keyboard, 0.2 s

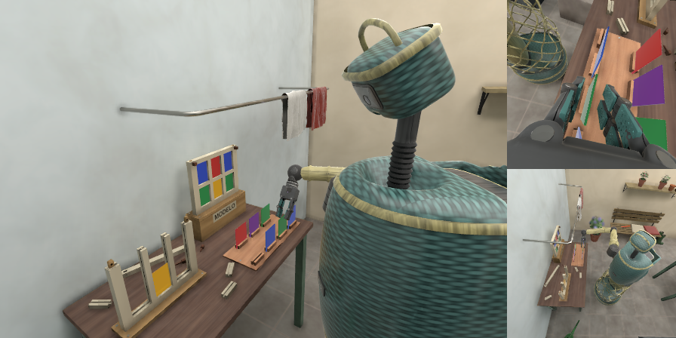R 128 685 1197, -33 79 -51, -83 1 56, 35. Base. Camera 801, -1 34 94, 100 3 0

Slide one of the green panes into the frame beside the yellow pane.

> w1 x35
